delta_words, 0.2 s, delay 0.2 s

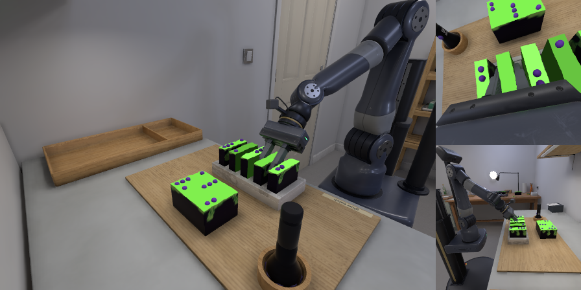R 115 276 482, -53 70 -47, -66 0 75, 25. Base. Camera 354, -1 40 92, 100 2 0

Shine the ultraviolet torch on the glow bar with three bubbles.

R up 6 near 1 tipaway 0 open 14 B500500500
